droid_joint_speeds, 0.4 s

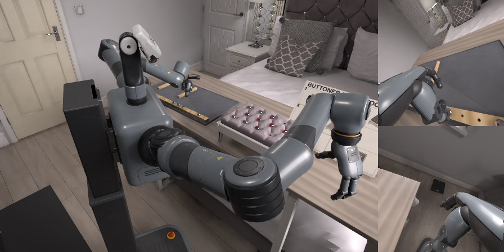R joints 102 100 -90 111 101 -96 120, 515 -393 243, 1 45 -89, 0 -89 -45, 96, tips 17 -13 122, 29 102 125, 6 107 124, -18 107 121. L joints 80 125 -104 139 50 -68 105, 421 488 113, 1 0 -100, -50 -87 0, 15, tips 18 -24 107, 26 -68 109, 6 -43 74, -13 -41 66. Torso joints 622. Base. Camera -56 -713 767, 31 77 -56, 92 -38 -2

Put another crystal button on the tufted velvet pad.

[0.00, 0.00, 0.00, 0.00, 0.00, 0.00, 0.00, 0.00, 0.000, 0.000, 0.000, 0.000, 0.000, 0.000, 0.000, 0.000, 0.000, 0.000, 0.000, 0.000, -0.27, 0.39, -0.21, -0.09, -0.21, 0.38, 0.03, 0.84, 0.000, 0.000, 0.000, 0.000, 0.000, 0.000, 0.000, 0.000, 0.000, 0.000, 0.000, 0.000, 0.000, 0.000, 0.000, 0.000]
